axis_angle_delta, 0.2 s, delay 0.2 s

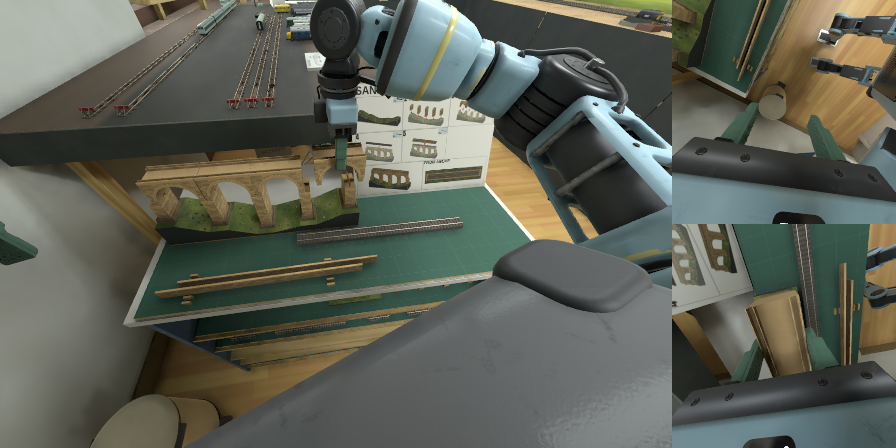R 561 -217 205, 0 0 -100, -95 31 0, 56. L 357 167 318, 0 1 -100, -100 0 0, 70. Base. Head -26 50. Camera 188 -33 474, 58 -28 -77, -43 -90 0

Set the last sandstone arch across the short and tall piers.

right position: 1.5 1.5 -0.8; rotation: -0.40 -0.86 -0.32 0.6; gripper: 4.8
left position: 0.0 0.0 0.0
base: 0.0 0.0 0.0
head: 0.1 0.0
